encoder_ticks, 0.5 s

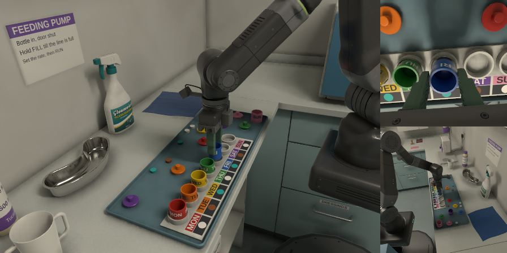R joints -47 32 99 0 48 38, 400 266 942, 1 0 -100, 15 -99 0, 37. Torso joints 471. Camera 72 831 1371, 51 -71 -49, -83 -56 -5
1515,2416,3175,2045,2597,2483,37,471

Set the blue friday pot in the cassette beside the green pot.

1518,2438,3182,2052,2568,2475,52,471
